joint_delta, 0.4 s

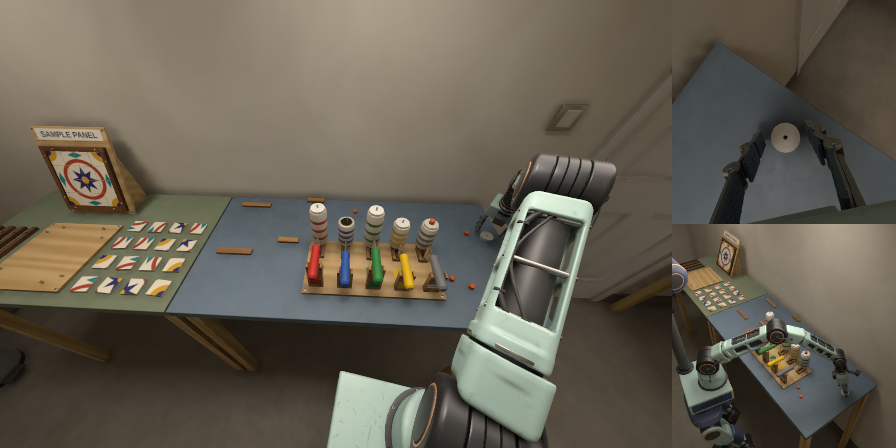R joints 20 58 -8 66 7 38 4, 683 -302 42, 27 -16 -95, -52 -86 0, 64. Torso joints 397. Base. Camera -1 152 675, 68 14 -72, 21 -98 0

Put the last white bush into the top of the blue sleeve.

R500501500499500500500491 B500500500
